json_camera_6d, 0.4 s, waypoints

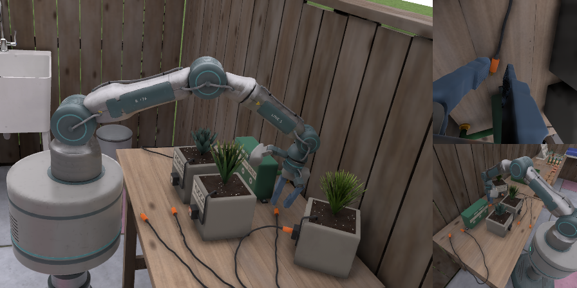R 204 194 1473, -33 84 42, -94 -34 -5, 27. Base. Camera 1646, 12 -90 -42
{"arm": {"position": [0.204, 0.194, 1.473], "rotation": [-0.097, 0.415, -0.905, -0.940, -0.337, -0.054], "gripper": 0.027}, "base": [0.000, 0.000, 0.000]}

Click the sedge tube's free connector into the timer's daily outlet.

{"arm": {"position": [0.202, 0.228, 1.488], "rotation": [-0.113, 0.413, -0.904, -0.937, -0.346, -0.041], "gripper": 0.027}, "base": [0.000, 0.000, 0.000]}
